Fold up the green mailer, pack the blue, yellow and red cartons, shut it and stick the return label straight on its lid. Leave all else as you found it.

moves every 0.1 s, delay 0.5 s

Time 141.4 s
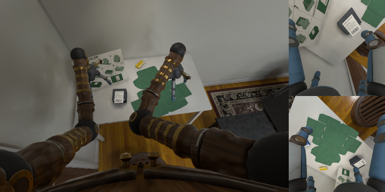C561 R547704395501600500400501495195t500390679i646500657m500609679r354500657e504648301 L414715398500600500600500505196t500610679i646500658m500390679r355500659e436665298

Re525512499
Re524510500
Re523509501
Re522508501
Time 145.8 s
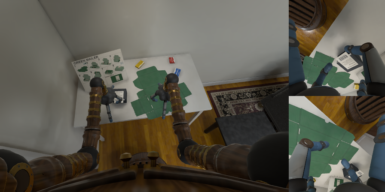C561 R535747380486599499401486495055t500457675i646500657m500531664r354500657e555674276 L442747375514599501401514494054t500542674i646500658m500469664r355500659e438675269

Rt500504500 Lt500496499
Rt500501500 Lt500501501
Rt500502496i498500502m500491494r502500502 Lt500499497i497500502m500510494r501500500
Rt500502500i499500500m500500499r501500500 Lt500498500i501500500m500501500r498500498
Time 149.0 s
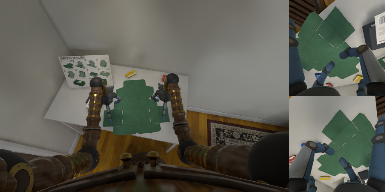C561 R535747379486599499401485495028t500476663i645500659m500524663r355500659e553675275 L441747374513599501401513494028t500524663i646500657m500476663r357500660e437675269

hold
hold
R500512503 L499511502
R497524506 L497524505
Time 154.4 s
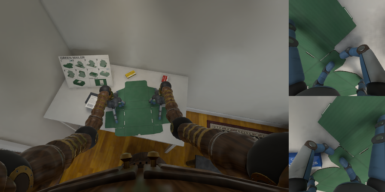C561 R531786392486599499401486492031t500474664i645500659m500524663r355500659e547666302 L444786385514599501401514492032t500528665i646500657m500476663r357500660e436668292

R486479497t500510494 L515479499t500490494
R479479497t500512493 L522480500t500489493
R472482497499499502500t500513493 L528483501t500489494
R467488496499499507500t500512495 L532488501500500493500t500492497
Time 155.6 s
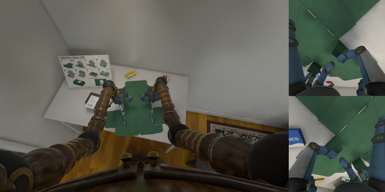C561 R509771390464593497407464492021t500484659i645500659m500524663r355500659e545668295 L467771387536593503407536492022t500518659i646500657m500476663r357500660e438670287

R498502497 L502501498500499500500
R506493497500499497500t500495503 L495493496499500503500t500504502
R514484498500500494500 L487483496499500507500
R518474500501500490500 L483473497500500510500
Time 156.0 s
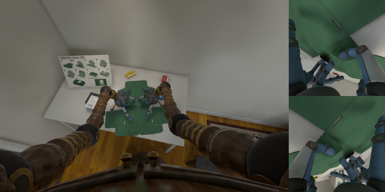C561 R500780390442581495419442493026t500478662i645500659m500524663r355500659e546662307 L476779387558581504419558494027t500523663i646500657m500476663r357500660e437666296

R520466499501500486500t500499500 L481466496499500514500
R522464495502500483500t500501499 L480465492498500517500t500499499
R528473483502500483500t500502498 L476473479498500517500t500498499
R533484470501500486500 L473485465499500515500
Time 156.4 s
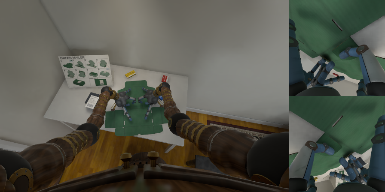C561 R503777390447584496416446493030t500474664i645500659m500524663r355500659e545665302 L473776387553585504416553493030t500525664i646500657m500476663r357500660e437668291

R537494459500500489500t500502499 L471495454499500512500
R536502453500500491500 L473503448499500510500t500499499
R532509449500500493500 L478509445499500507500
R527514446500500495500 L484514443499500505500
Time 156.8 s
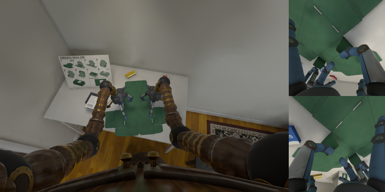C561 R513764387468595498406468492030t500475664i645500659m500524663r355500659e548671288 L463763383533594503406533492029t500525664i646500657m500476663r357500660e438672279

R521517445500500497500 L488518442499500504500
R518519445500500498500e533500458 L492519443499500503500
R516519445 L493520443499500502500
R515517452499499499500 L495517450499500502500
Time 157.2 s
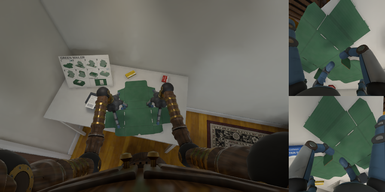C561 R527764371480598499402480492028t500476663i645500659m500524663r355500659e556675273 L452763365520598503402520492028t500524663i646500657m500476663r357500660e441676263

R508509472499500499500 L497509471
hold
hold
L499501501
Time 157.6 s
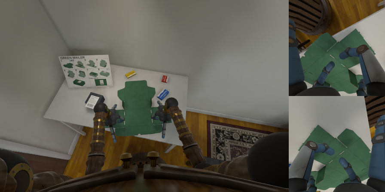C561 R536771348485599500401485492028t500476663i645500659m500524663r355500659e570677253 L447771341515599502402515492028t500524663i646500657m500476663r357500660e446676242

hold
hold
R500499497 L500498497
hold
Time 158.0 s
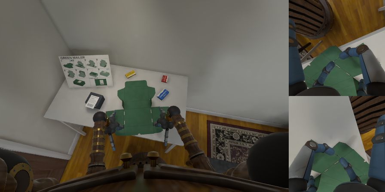C561 R539775339486599499401486492028t500476663i645500659m500524663r355500659e577675244 L446775331514599501401514492028t500524663i646500657m500476663r357500660e449675232

hold
hold
R499514500 L500514500
R499527499 L501527499
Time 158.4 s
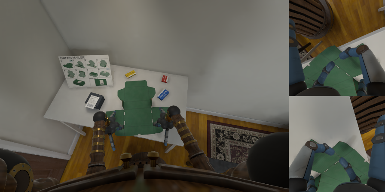C561 R539775338486599499401486492028t500476663i645500659m500524663r355500659e577675244 L446775330514599501401514492028t500524663i646500657m500476663r357500660e449675231

R498527499 L502528499
R497519499501500500500 L503520499
R496510498 L504510499
R494503498 L506502500
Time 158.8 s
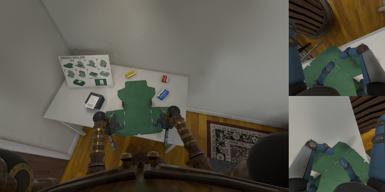C561 R538777339486599499401486492028t500476663i645500659m500524663r355500659e576675245 L446777331514599501401514492028t500524663i646500657m500476663r357500660e449675232

R492500498 L508499499
R493499498t500499501 L507499499
R494496498 L506496499
R495492499 L505491499
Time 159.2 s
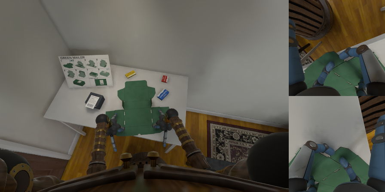C561 R537786338486599499401486492028t500477662i645500659m500524663r355500659e574676247 L447786330514599501401514492028t500524663i646500657m500476663r357500660e448676234

R494487499t500505498 L505487500t500494497
R493484499t500507496 L506484500t500493496
R490481498t500509495 L510482499t500492496
R485479498t500510494 L515480499t500491495
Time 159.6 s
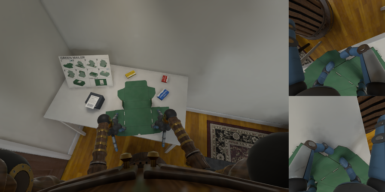C561 R535786338487599499401487492032t500472665i645500659m500524663r355500659e574676247 L449785331513599501401513492032t500528665i646500657m500476663r357500660e448676234

R478479498t500511493 L522480500t500489494
R471481498500499502500t500512493 L528483500500500498500t500489494e505499496
R465486497499499507500t500512494 L533487501501501493500t500490496
R465493497498500513500t500507499 L533493501501501487500
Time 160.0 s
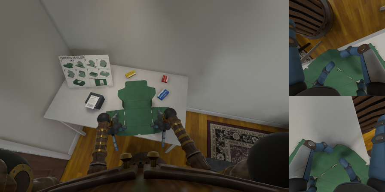C561 R534779338487599499401487492034t500470667i645500659m500524663r355500659e575676245 L450779331513599501401513492033t500529666i646500657m500476663r357500660e449675232

R469501497498500518500t500500503 L530501501501500482500t500501504
R471508497498500522500t500496505 L528509500501500478500t500504505
R475515497498500525500t500493507 L525515500502500475500t500507506
R478518497499500524500t500494505 L521518501503500476500t500505504
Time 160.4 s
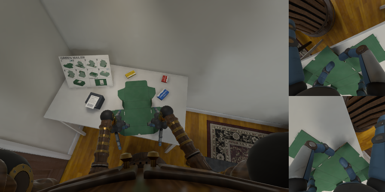C561 R524770338484599499402484492022t500483656i645500659m500524663r355500659e575676246 L460770333516599502402516492021t500517657i646500657m500476663r357500660e450675231

R483520497499501517500t500495504 L517520501502499483500t500505503
R486519498500501509500t500495503 L514520500501499491500t500504503
R491512499500500504500 L508512500t500504501
R499502499500500500500 L502502499500500500500
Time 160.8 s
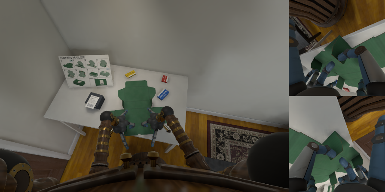C561 R510773336456589496411455493023t500482660i645500659m500524663r355500659e574676246 L474773333544590503411545493023t500519661i646500657m500476663r357500660e450675233

R507491499500500496500t500495503 L493491498500500504500t500504502
R517479500501500492500 L484478497499500509500
R521468501502500487500t500497501 L480467497499500513500
R521464501501500484500t500500499 L479464498499500516500t500500499
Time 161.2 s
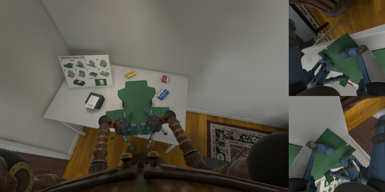C561 R504780336442581495419442494026t500479662i645500659m500524663r355500659e571676249 L480780334558582505419558493026t500522663i646500657m500476663r357500660e448676237

R525469505501500483500t500502498 L473469501498500517500t500498499
R532477512501500484500 L465477506498500516500
R540489519501500487500 L457489512499500513500
R545500525501500489500 L451500516499500510500
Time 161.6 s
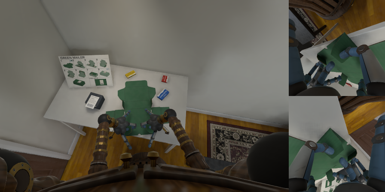C561 R510772336453588497412453493031t500474665i645500659m500524663r355500659e575676244 L474772333547588504412547493030t500526664i646500657m500476663r357500660e450675232

R545507528500500491500 L450507520499500508500
R543511530500500493500 L452511522499500507500
R540516532501500495500 L455516524499500505500
R537521534501500496500 L458520527500500503500
